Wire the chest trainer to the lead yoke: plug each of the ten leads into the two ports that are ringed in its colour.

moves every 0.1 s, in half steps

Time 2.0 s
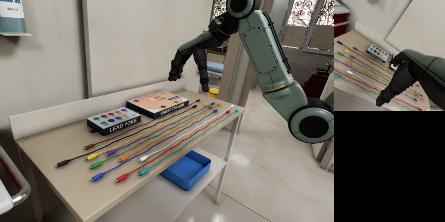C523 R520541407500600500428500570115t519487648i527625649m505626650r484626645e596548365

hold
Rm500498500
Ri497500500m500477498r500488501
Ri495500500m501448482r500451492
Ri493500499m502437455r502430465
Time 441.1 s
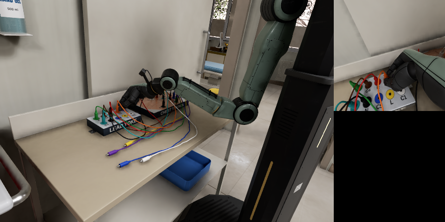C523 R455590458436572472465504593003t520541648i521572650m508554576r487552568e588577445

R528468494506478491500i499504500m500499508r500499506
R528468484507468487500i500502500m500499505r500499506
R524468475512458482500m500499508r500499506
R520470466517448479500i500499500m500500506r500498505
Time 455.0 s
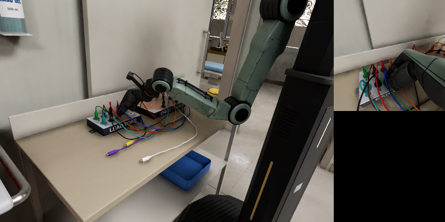C523 R457590443444582488480500598004t519539649i521573650m508552588r487548580e577575440

R500500500
hold
Rt500502500i500499500
R498500502t500505500i500496500
hold
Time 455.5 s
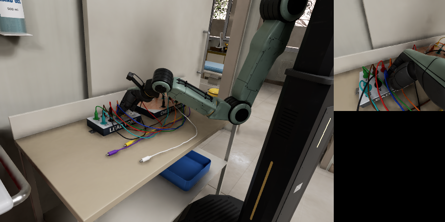C523 R457590443444582488480500598001t519542649i521571650m508552589r487548580e577575440

R498500502t501500500i500496500
Rt502512497i502489497m500500499r500500498
Rt503524491i504478491m500500496r500500496
Rt504534486i506470486
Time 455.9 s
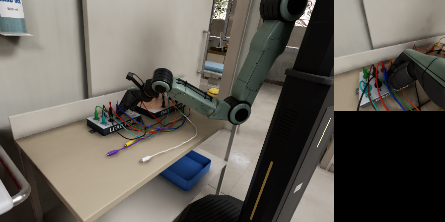C523 R457590443444582488480500598000t519543649i522568650m508552587r487548577e577575440

Rm500500496r500500496
Rm500500496r500500497
Rm500500496r500500497
R500500500m500500496r500500497
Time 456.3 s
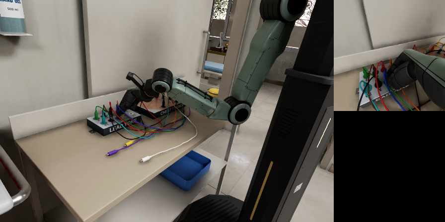C523 R457590443444582488480500598000t519544649i522568650m508552582r487548573e577575440

R502502500503500507500
R504506499503500513500m500500496r500501497
R504508499502500511500
R502510500m500501497r500501497
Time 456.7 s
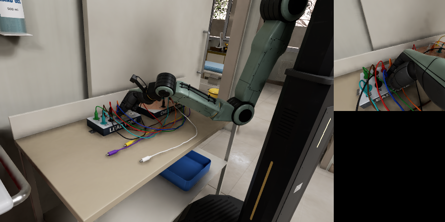C523 R457590443438578489480497598000t519544649i522568650m508553578r487549570e581576440

R500512500
R500514500m500501498r500501498
hold
Rr499502499
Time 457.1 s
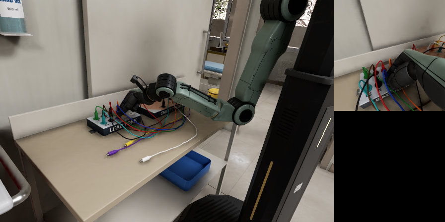C523 R457590443438578490480497598000t520544649i522568650m508554576r487551568e581576440

hold
R500512500
Rt504535484i506467484
R500516500t505538483i507465482
R502518500t505538482i507464481
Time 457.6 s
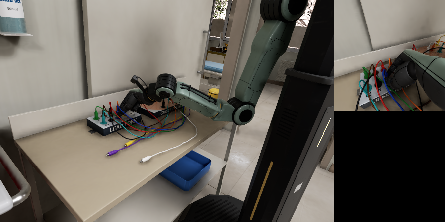C523 R457591443438577490480497598000t520544648i522568650m508554576r486552567e581576440

R502520500
R500522500
R500522500t504538482
hold
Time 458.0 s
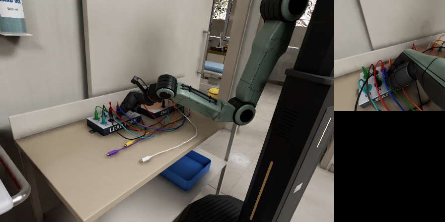C523 R458591443437577490480497598000t521544648i522568650m508554576r486552567e582576440

hold
R498522500t505542479i508460478
R496524499t505543478i508459477
R496524499
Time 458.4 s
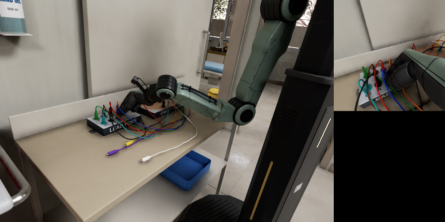C523 R457591443437577490480497598000t521545648i522568650m508554576r486552567e582576440

R497526497
hold
R500526498
R502526498
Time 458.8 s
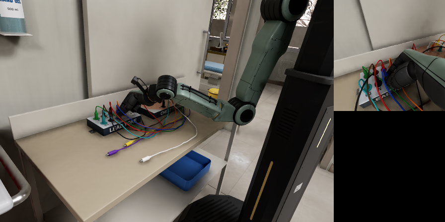C523 R458591442437577490480497598000t521545648i522569650m508554576r486552567e582576440

R502526500
R504524501
hold
R498518500
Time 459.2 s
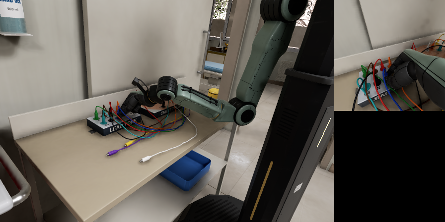C523 R458592443437577490480497598000t522545648i522569650m508554576r486552567e583576441

R496518499
hold
hold
R496510499t503539481i507462480m500500501r500499501
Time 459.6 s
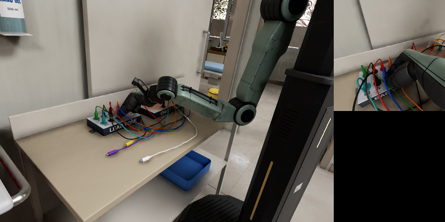C523 R458592443437577490480497598000t522545648i522569650m508554576r486552567e583576441

R496504499t501521491i504479490m500500502r501498505
R496502499t499500499i500499499m500499507r501499506
R498504498t498492500i498506500m500499512r501497509
R505502497500502500500t498492500i498507500r500498508
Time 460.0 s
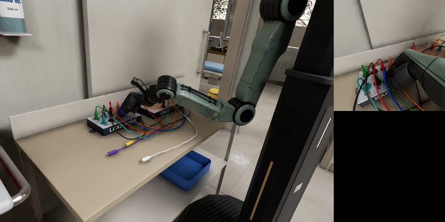C523 R458592442438578490480497598003t520541648i521573650m508552586r487548576e582576441

R515502497498506502500t498492500i499506500m500500506
R526498494498508502500t499497500i499503500
R535496490498504498500t500500501i500500501m500500501
R541490481500488490500i500499500
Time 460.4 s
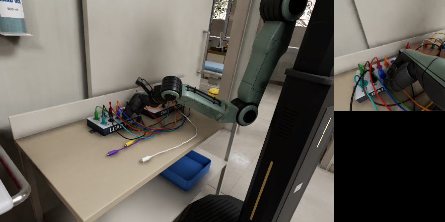C523 R465592440439579490483499599009t519536649i521576650m508553589r487548579e585576441

R543484473502472482500t500501500
R533478471507458477500
R522478468510446476500
R513478468514442476500
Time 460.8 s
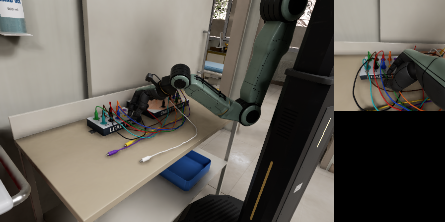C523 R472588434456587479455499589008t519537648i521575650m508553589r487548579e589577442

R507478469517442479500
R505480468519442482500
R503482470520442484500
R503482470524442487500
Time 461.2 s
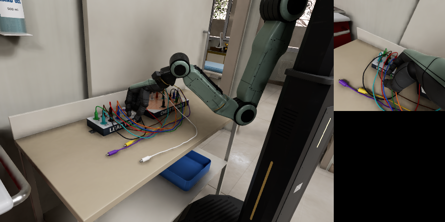C523 R474583426481596479417496556008t519537648i521575650m508553589r487548579e584576441

R503486470525442489500
R501488469525442491500
R503490470524444493500
R502492472525444498500
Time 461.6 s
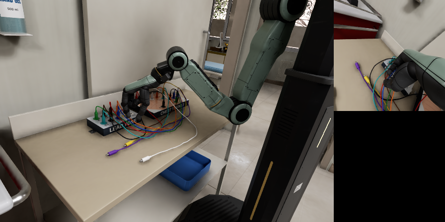C523 R475581420494600493401495514008t519537648i521575650m508553589r487548579e578575440

R502494472525442500500
R502494472524442503500
R502498474523442507500
R502500474522442509500
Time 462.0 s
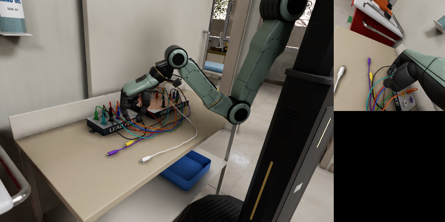C523 R475580414489599509405493469008t519537648i521575650m508553589r487548579e576575440

R503500476522442511500
R503502478522442513500
R503504480519442515500
R502506482516442518500
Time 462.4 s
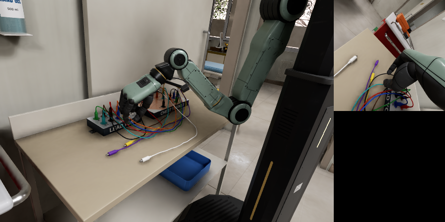C523 R475580410475595517426492433008t519537648i521575650m508553589r487548579e578575440

R502506484514442520500
R501508486512442521500
R501510488509442523500
R501512488507442522500
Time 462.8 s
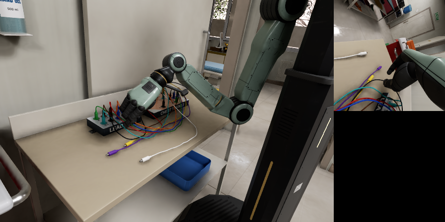C523 R474582406451587508469491405008t519537648i521575650m508553589r487548579e581576442

R499514487505442524500
R496518489500442525500
R494520490499442524500
R492524490497442524500
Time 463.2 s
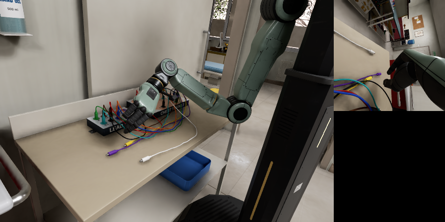C523 R473585403438577486510490401008t519537648i521575650m508553589r487548579e580576444

R490528490493442523500
R488536491491442522500
R486538491489446522500
R488534491490456518500
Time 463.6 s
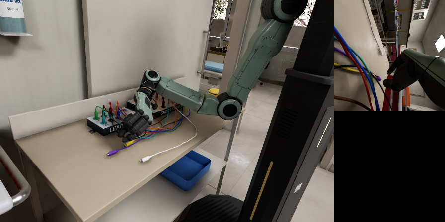C523 R471592399438564454552489415008t519537648i521575650m508553589r487548579e570574446

R489528493491468510500
R491522494495480505500
R495516497497488503500
R498508500500494502500
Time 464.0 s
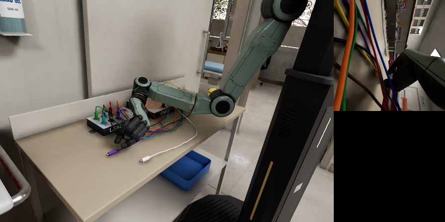C523 R469597397444557439568489427008t519537648i521575650m508553589r487548579e563571447

R500502500
hold
R500500500500500500500
hold
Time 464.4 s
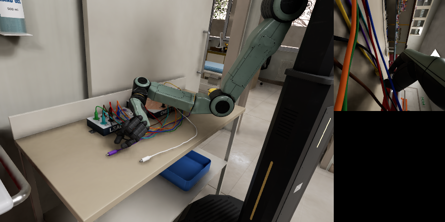C523 R469597397445557439568489428008t519537648i521575650m508553589r487548579e562571447

R498502500t500499500i500501500
R490512491
R483520484
R480524481
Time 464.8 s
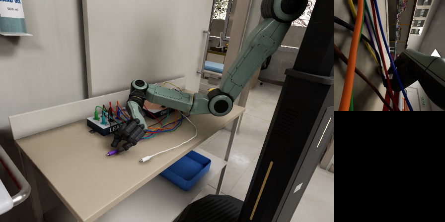C523 R466600394445557439568489428009t519536648i521576650m508553589r487548579e561570446

R483522484
R490516490
R495510495502498502500
R497506497
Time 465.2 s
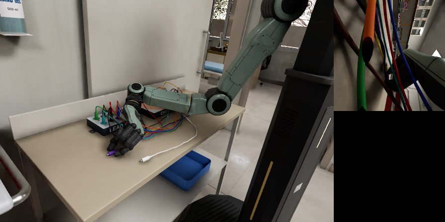C523 R464603392444557439569490428008t516537648i521576650m508553589r487548579e558569446

Rt504498501
hold
Rt505498501
Rt504500501i500499500
Rt503504500i500496500
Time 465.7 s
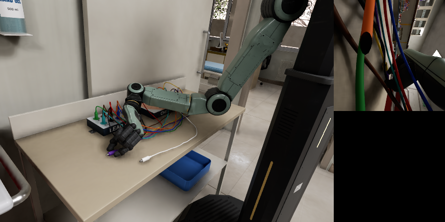C523 R464603392444557439569491428008t517537648i521575650m508553589r487548579e558569446

R500506498
Rt503505500i500496500
R502504498i500496500
Rt503505500i501496500
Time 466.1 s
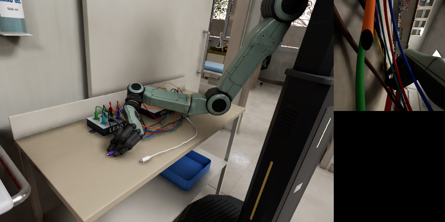C523 R464603392444556439569490428002t517541649i521572650m508553589r487548579e558569446

Rt503505500i501495500
Rt503502500i501494500
Rt503503499i501495499
R500506500500502498500t503509498i502490497m500500498r500501498
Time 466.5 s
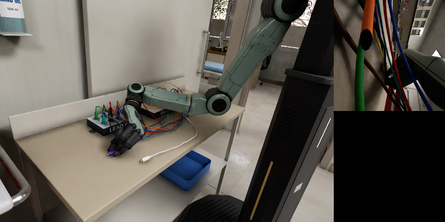C523 R464603392445556439569490428000t517542649i521570651m508553589r487548579e558569446

Rt503514496i502486495m500499496r500500496
R500506500
Rm500500496r500500497
R500504500t504514496i503484495m500500496r500500497
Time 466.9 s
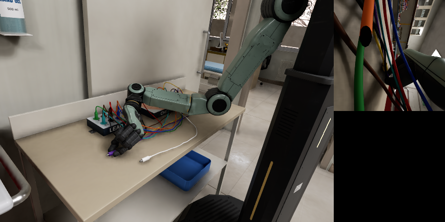C523 R464603392444557439568490428000t517544648i521570651m508552584r487549575e558569446

R502494502i503484494m500500496r500500497
R503482505502502498500t504515495i503483494m500500496r500501497
R506464510503508497500t503513496i502486495m500500496r500501497
R511452517505516495500t502509498i501491497m500500496r500501497
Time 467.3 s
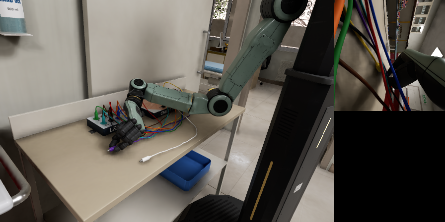C523 R465597394443559443565490425000t518543649i522569651m508552579r487549571e560570446

R515446524509530490500t502508498i501492498m500501497r500501497
R514444528511540486500
R513448532512546482500t502509497i501491497r500501499
R513454534511550478500t502508498i501492497
